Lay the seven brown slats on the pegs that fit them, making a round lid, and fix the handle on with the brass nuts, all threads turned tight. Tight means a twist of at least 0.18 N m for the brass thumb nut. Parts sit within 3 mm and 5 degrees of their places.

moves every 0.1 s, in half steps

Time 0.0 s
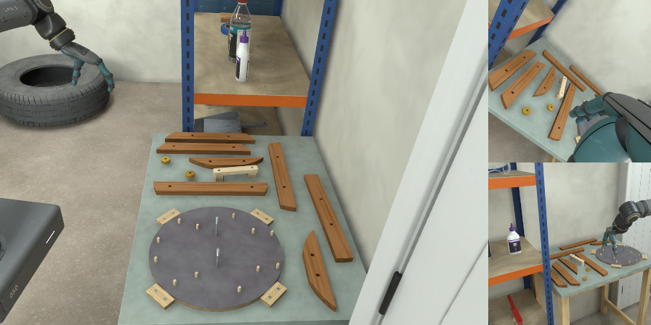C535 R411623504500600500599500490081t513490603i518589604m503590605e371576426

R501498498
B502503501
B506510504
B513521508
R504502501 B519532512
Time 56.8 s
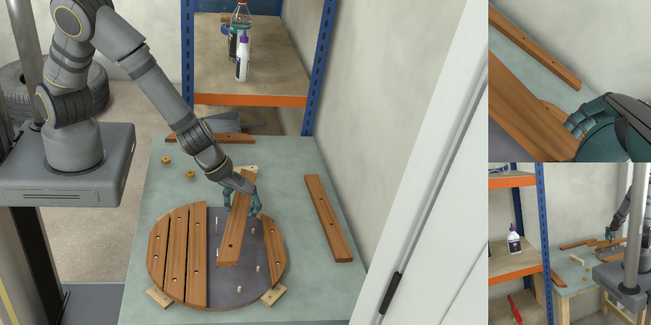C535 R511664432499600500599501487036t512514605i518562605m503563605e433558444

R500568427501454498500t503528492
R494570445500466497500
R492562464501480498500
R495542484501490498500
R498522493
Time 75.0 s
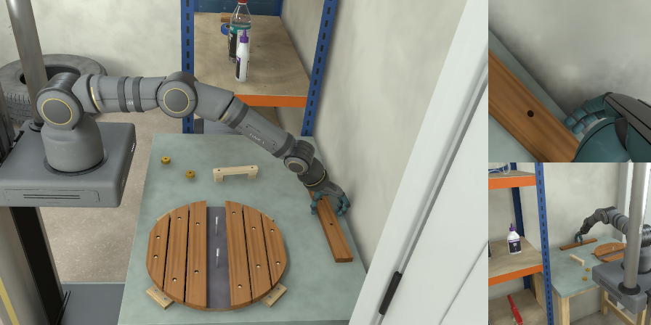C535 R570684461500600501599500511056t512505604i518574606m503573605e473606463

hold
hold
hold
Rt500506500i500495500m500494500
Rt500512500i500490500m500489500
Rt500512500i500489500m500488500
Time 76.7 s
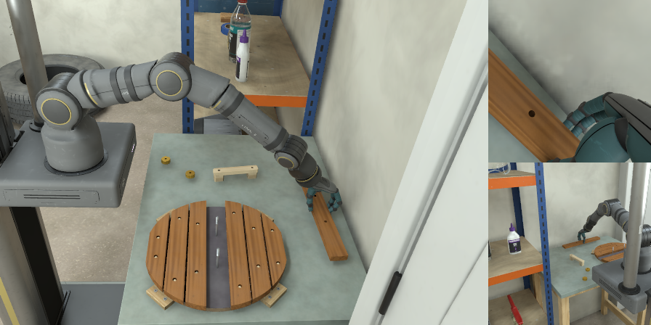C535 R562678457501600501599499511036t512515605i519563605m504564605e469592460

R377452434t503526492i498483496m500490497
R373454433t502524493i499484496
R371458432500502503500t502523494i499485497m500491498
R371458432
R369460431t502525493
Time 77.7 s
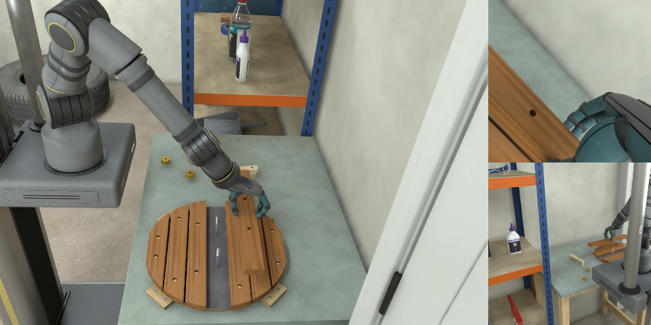C535 R512662430501600500600499508036t513515604i518564605m503564605e431561436

R404502447502502501500i499481495
R434518462
R461522478t502528491i499482495m501489497
R483518489
hold
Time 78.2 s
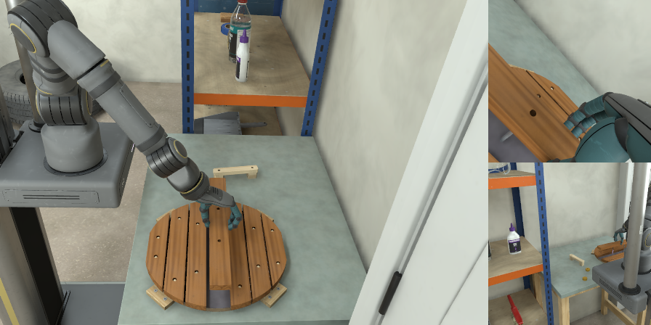C535 R499664422501600501600499507036t513515604i518563605m503564605e420561430

R500502500
hold
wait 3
R501500498
R501502498497502500500
R501504498
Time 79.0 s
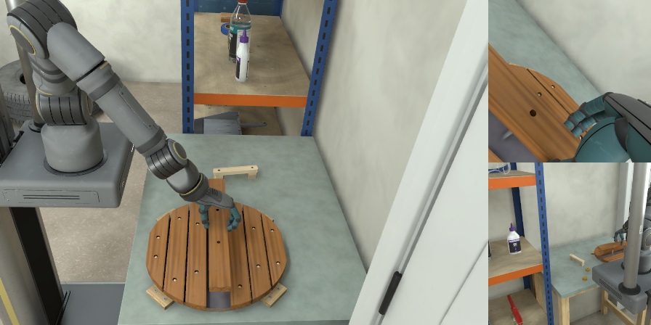C535 R498665422500600500600500507036t512515604i518563605m504564605e420561430

R501508498
R502510501497500500500
R502510501
R502510501
R500510500498500499500
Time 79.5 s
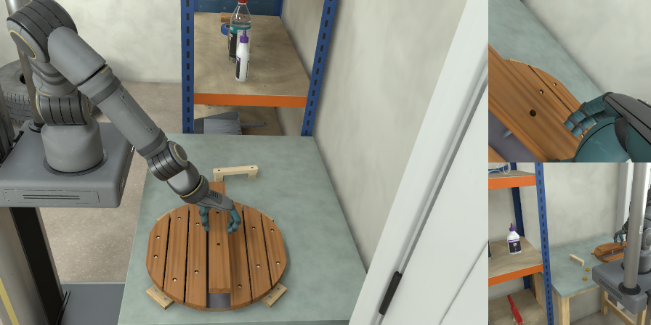C535 R499667422500600499600500507036t512515604i518563605m504564605e421562428

R500508500498500499500
hold
hold
hold
hold
R501512498
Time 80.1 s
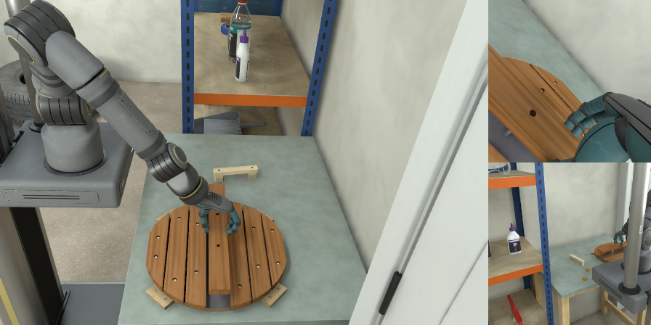C535 R499668422501600498600499507036t512515604i518563605m504564605e420564426

R501526498
R501542498
R500550500
R500548500
R502540501
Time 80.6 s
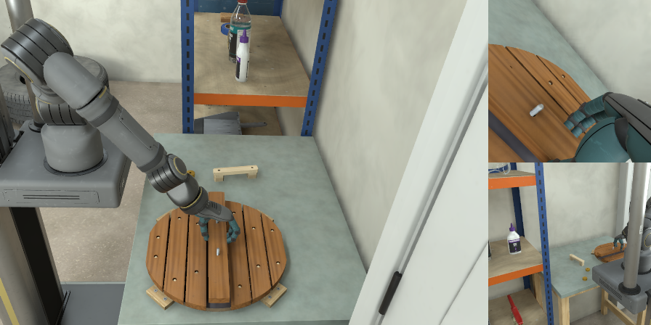C535 R499675422501600498600499507036t512515604i518563605m504564605e420570419

R502526501
hold
hold
hold
hold
R500500500t501515497i500491498m500494498
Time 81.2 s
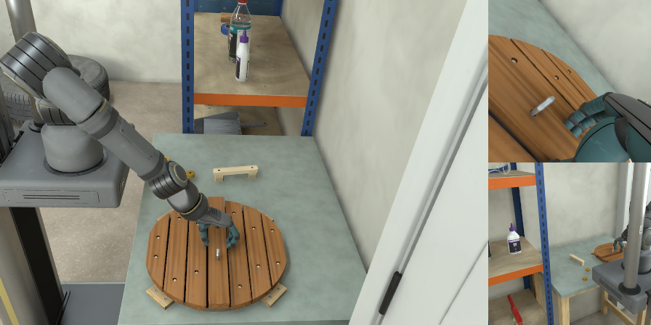C535 R499679422501600498600499507036t512515604i518563605m504564605e421573416

Rt501500500i500499500m500499500
Rt500499500i500501500m500501500
Rt500499500i500502500m500502500
R500498500t500499500i500502500m500503500
R502494501t500498500i500503500m500503500
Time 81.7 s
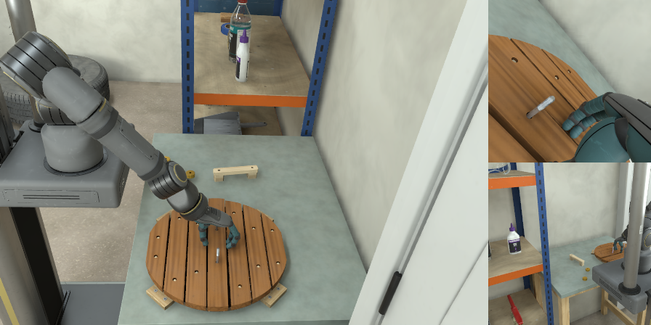C535 R498679422501600498600499507041t513513604i518566605m503567606e421573416

R500482513502506501500t500492500i500508500m500508500
R500470530502516501500t500492500e491478516
R497468566503536500500e490484510
R500472598501554498500e503498502
R506480628501568498500t500499500e539510502
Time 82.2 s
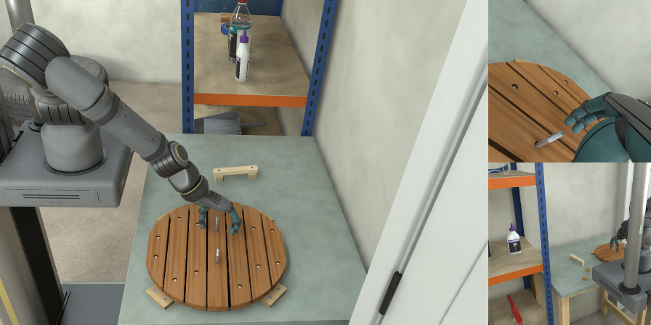C535 R498674433501600499599499487056t513505604i518573605m503574605e420571418

R514486644501576498500e584520512
R519490650500582500500e625530527
R523492651500584500500e649540548
R523494651500584500500e658550573
R525494652500582500500e654556598
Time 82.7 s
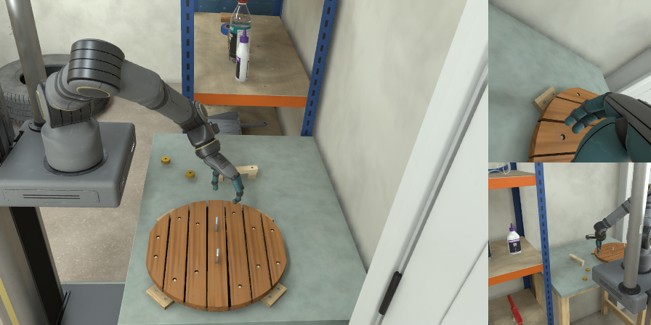C535 R503672462501600500577499436057t512504604i518574605m503574605e442577424

R524498654500582500500e643564616
R525500652500582500500e626570631
R522504645500576500500e602572633
R519508630500568500500
R513518598500552500500
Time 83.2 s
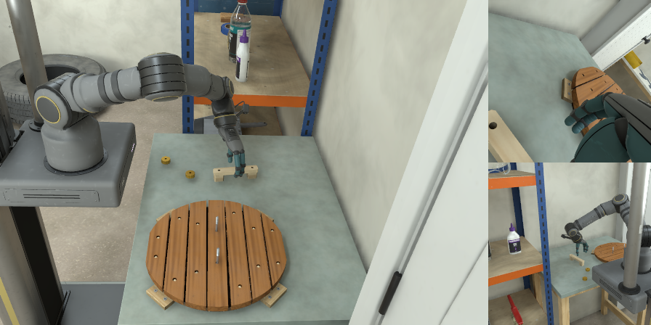C535 R507673491501600500533499406057t512504604i518574605m503574605e466590448

R509524564500534500500
R506522532500518500500
hold
hold
R500500500
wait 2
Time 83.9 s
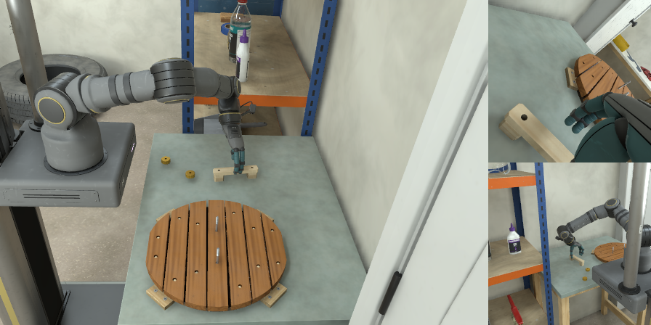C535 R508676497501600499522499402057t512504604i518574605m503574605e470596458

R500502497t500506500i500495500m500494500
R501506496t500511500m500490500
R501514496t500505500i500495500m500495500
R500520497t500504500i500495500m500495500
R501522498t500503500i500495500m500497500
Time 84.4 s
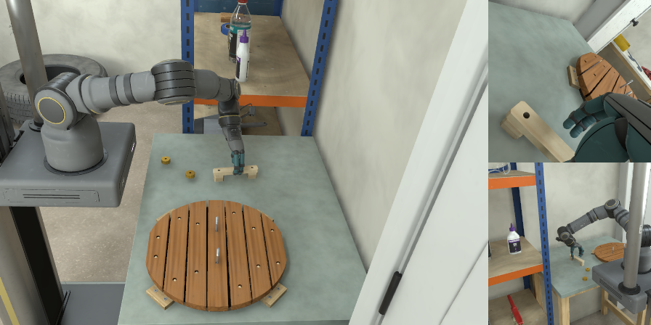C535 R508678497501600500522499403042t513512605i518567605m503566606e471597458

R501520498i500498500m500498500
R501514498t501516498i500491499m500494499
Rt500501500i500499500m500499500
Rt501511498i500491499m500495499
Rt500494500i500502500m500502500
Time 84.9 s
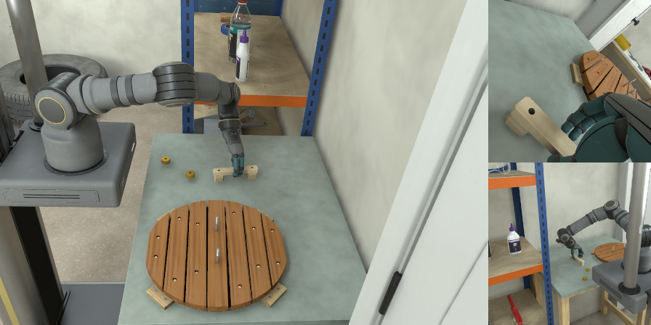C535 R508680497501600500522499403027t513521604i518560605m503561605e471598458

hold
hold
Rt500505501i500495501m500494501
Rt500511500i500489500m500488500
Rt500511500i500489500m500488500
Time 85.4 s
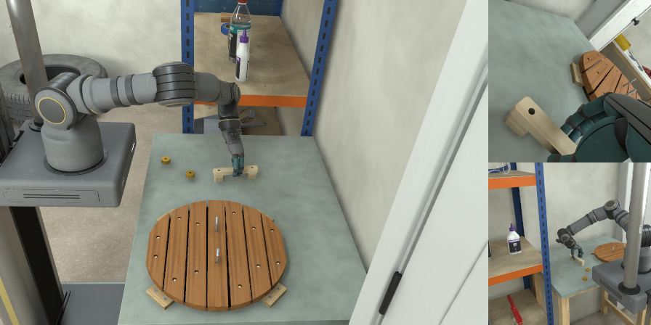C535 R508681497501600500522499403025t513521604i518558606m503558606e471598458

Rt500503499i500498499m500498499
Rt500506499i500497499m500499499
Rt501512497i499494498m500498498
R499490494500498500500t501513496i499492498m500496498
R498476486500492500500t501513496i499492498m500495498
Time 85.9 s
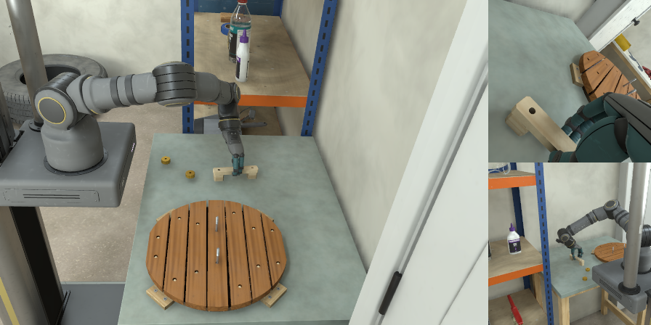C535 R508680497501600499523499403017t513525604i517555605m503555605e471598458

R494460465500482500500i500491497
R489448439502466501500e466444426
R484442409502452501500e444428399
R481440387500440500500e418418380
R477440375500434500500e392412377
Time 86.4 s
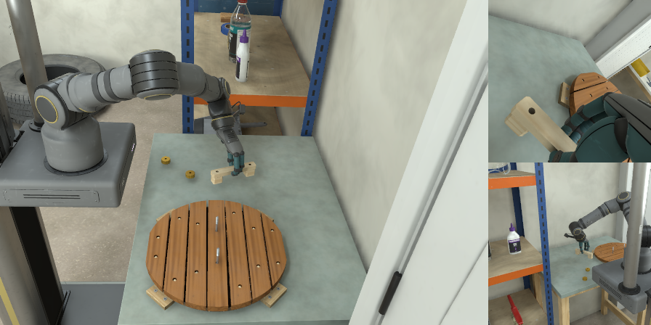C535 R506670482501600501548500413017t513525604i518554605m503555605e463587444

R477442369500430500500e367416381
R475446368499430502500e345424390
R476448366497428500500e328440402
R478454365497428500500e317458416
R480460361500426500500e315480429
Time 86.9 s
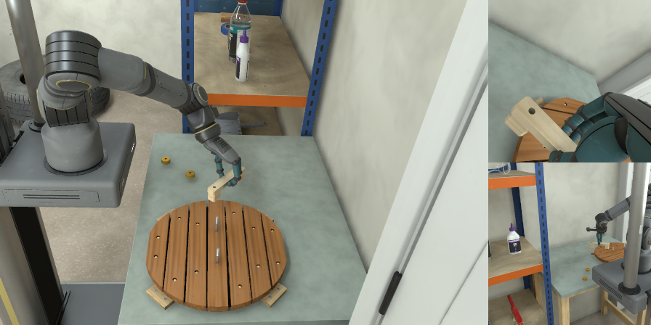C535 R502659456500600501584500446017t513525604i518554605m503555605e434573422

R482472358500426500500e327502443
R484484357500424500500e348520455
R488496360498426499500e381536462
R493504371500432497500e409554461
R497512395500446497500
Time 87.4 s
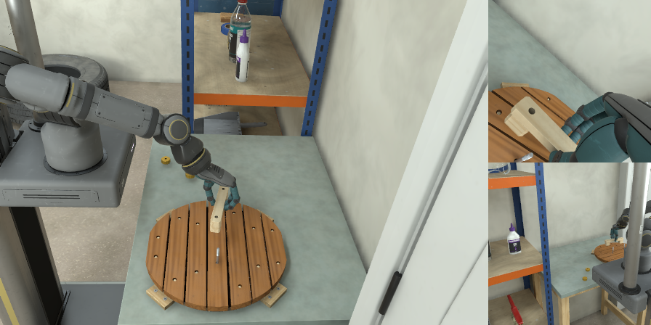C535 R499657430499600501600501493017t513525604i518554605m503555605e405576412

R497522428500462497500
R499524459498476499500
hold
R500510493
hold
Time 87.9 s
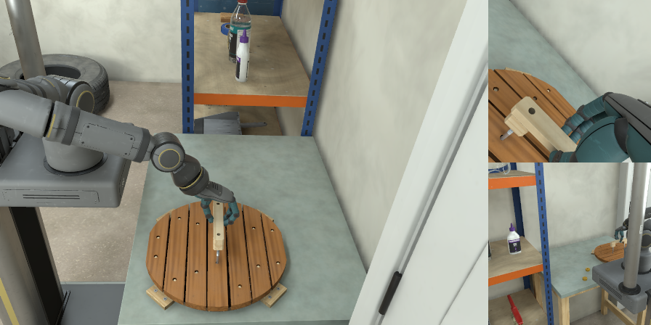C535 R498661422500600501600500507017t513525604i518554605m503555605e400585407

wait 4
R502498501
hold
hold
R503500500
R503502500500498500500
R502504497
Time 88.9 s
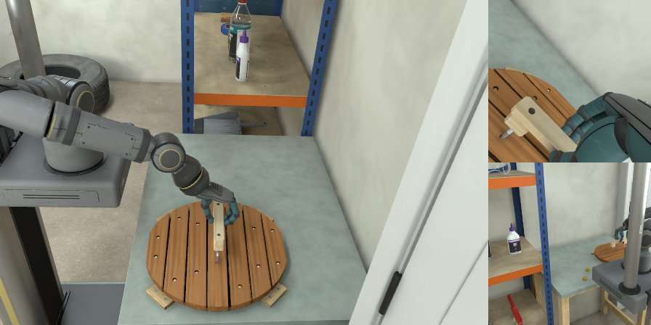C535 R499661422500600501600500507017t513525604i518554605m503555605e401585407

R501508498
R501510498
R502510501
R502510501
R502510501502500501500
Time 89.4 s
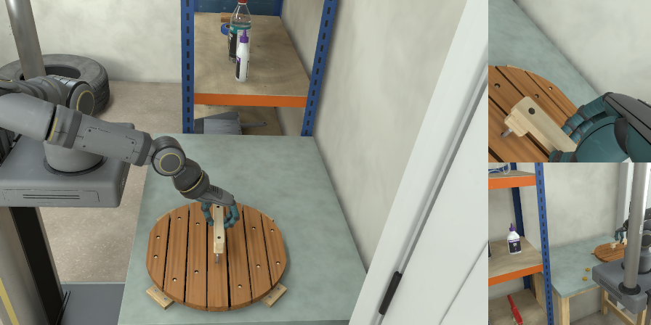C535 R499663422500600501600500508017t513525604i518554605m503555605e401586406

R502510501
hold
hold
hold
hold
R501520498
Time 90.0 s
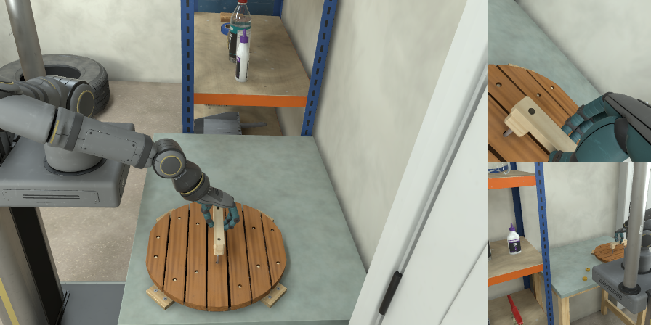C535 R499664422500600501600500508017t513525604i518554605m503555605e402587406

R500538500
R500554500
R502552501
R502538501
hold
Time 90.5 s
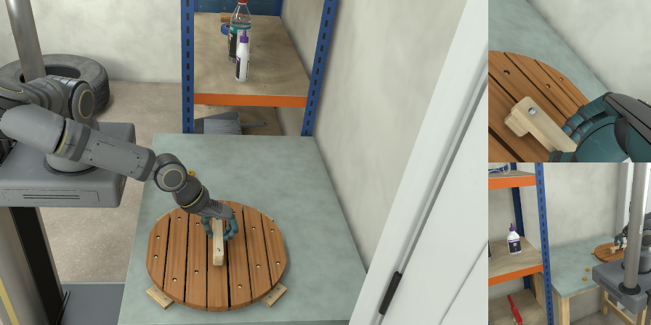C535 R499672422500600501600500508017t513525604i518554605m503555605e405589405

Rt500513496i500492498m501496499
hold
hold
hold
Re506488505
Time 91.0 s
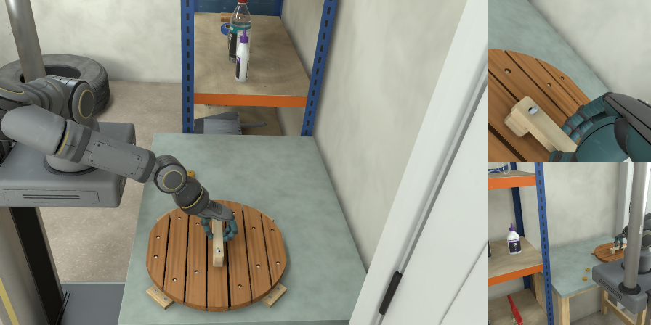C535 R499673422500600501600500508017t513525604i518554605m504555605e405589404

Re513474513
Rt500511497i499493498m500497499e521462519
Rt500505499i500497499m500499500
R503498500t500499500i500501500m500501500
R503496500t500499500
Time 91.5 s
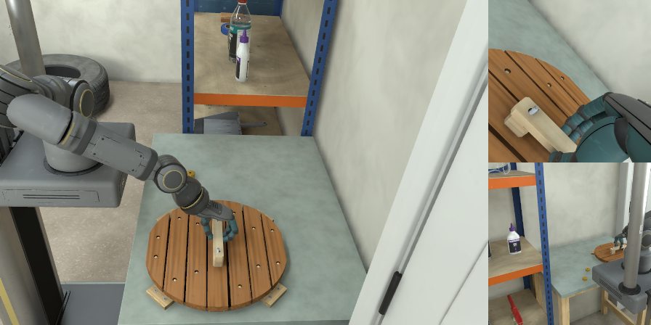C535 R499673422500600501600500508020t513523604i518555605m504556605e408584407

Rt500498500i500502500m500502500
R501482506500498500500t500498500i500502500m500503500
R499466514500494500500t500496500i500505500m500505500
R494448538498488499500t500491500i500509500m500508500
R491438564498482499500t500492500
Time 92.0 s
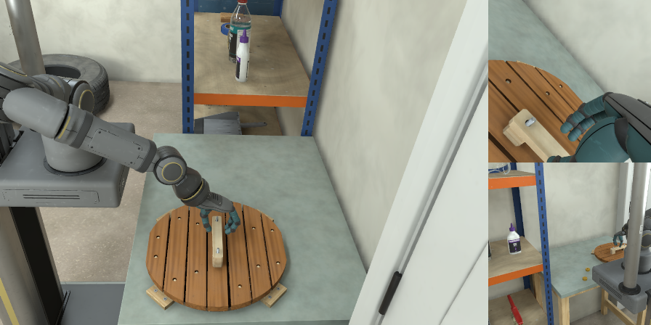C535 R499669424500600501599500510029t512519604i518560605m504561605e406582408

R483454595500482500500
R475480619500484500500
R466506633500486500500
R462522642502484501500
R458528644502472501500
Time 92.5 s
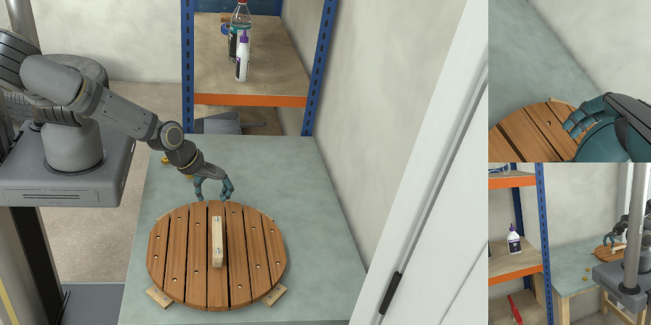C535 R494665446500600500598500521039t512513604i518566605m504565605e409572415

R456530643502454501500
R456530637500432500500
R452534635502412501500
R453534630502398501500e611428618
R453532628503392500500e617430640
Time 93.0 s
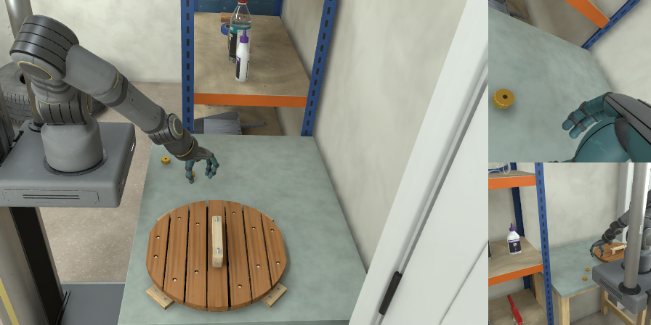C535 R483672476499600500573500568039t512513604i518566605m504565605e423568422

R455528619501400498500e603460619
R456528607500414500500
R464532583500440500500
R474534558500462500500
R486528532
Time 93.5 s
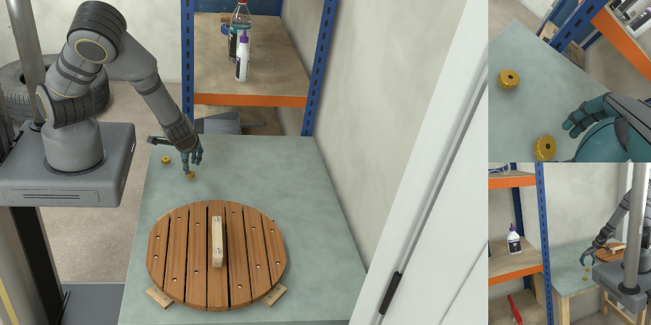C535 R476678494500600500532500595039t512513604i518566605m504565605e440565437

hold
hold
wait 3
Rt500498501i499503501m499498499
Rt500492501i498510501m500486492
Rt500484500i496517500m500478479
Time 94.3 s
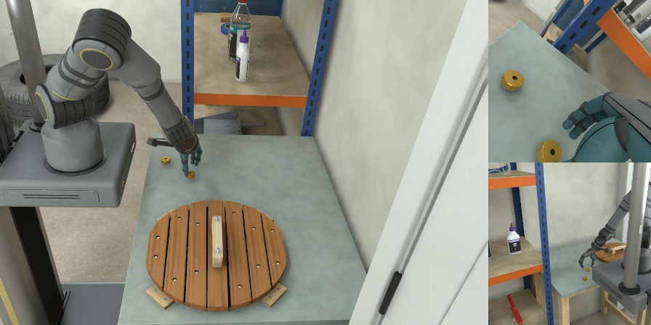C535 R475680495500600500531500595042t512511605i517569606m503562604e443568435

Rt501480499i496518499m501475467
Rt501483498i497514498m502484466
Rt500490498i498508498m501493480
Rt500496499m500498492
Rm500500495
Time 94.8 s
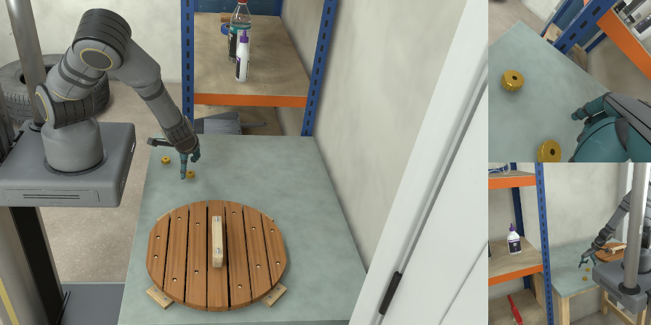C535 R475680495500600500531500595059t513491604i513589604m505537566e443568435

Rt500505501i500499500m500500496
R500502497t500512501i500493501
R499506494t500512501i500489501
R499514494t500512500i500486501
R498520496500498500500t500511500i500486501
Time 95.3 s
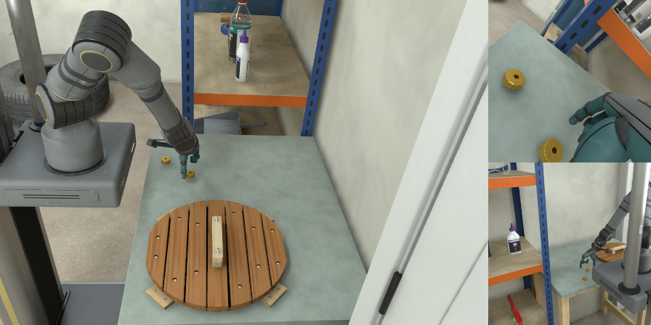C535 R475680495500600500531500595043t513502605i513578605m505537562e443569434

R500524497t500508500i500492500
R500522500t500506500i500495500
Rt500501500i500501500
R501508498t500503500i500496500
R501502498t500502500
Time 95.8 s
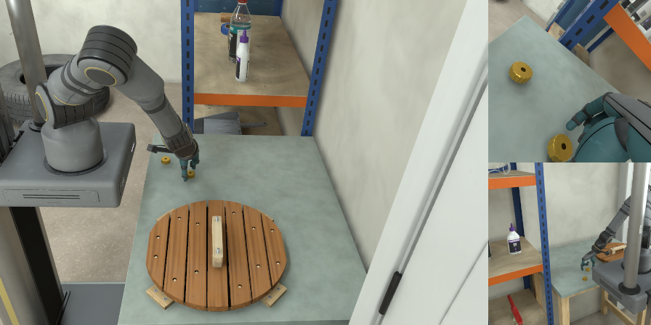C535 R475684495500600500530500595030t513510605i513570606m505537562e446574431

Rt499500500i500499500
Rt499500500i500499500
Rt500506499i500494499m500500499
Rt500504500i500495500m501500500
Rt501509500i500491500
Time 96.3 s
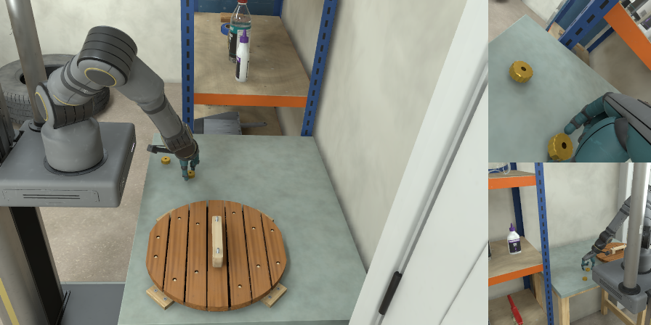C535 R475684495500600500530500595022t513515604i513563605m505537562e446574430

Rt500511500i500489500m500500501
Rt500511500i500488500
Rt500509500i500495500
Rt500502499i500496499
Rt501508497i502490496m500500498
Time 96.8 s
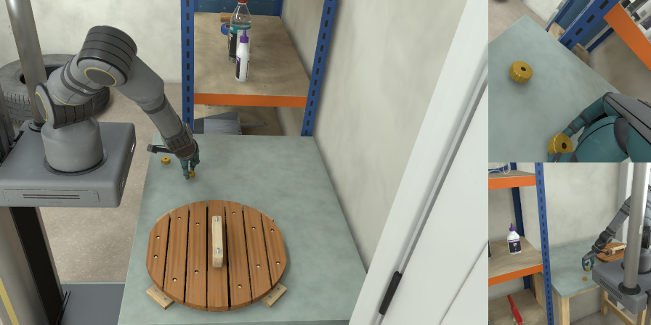C535 R475684495500600500530500595012t513522605i513556606m505537563e446574430

Rt501514495i502484494m500500497
R502496497500498500500
R506480489500492500500t501517495i502485495m500500497
R513464473500478500500m500500497
R523452447500454500500
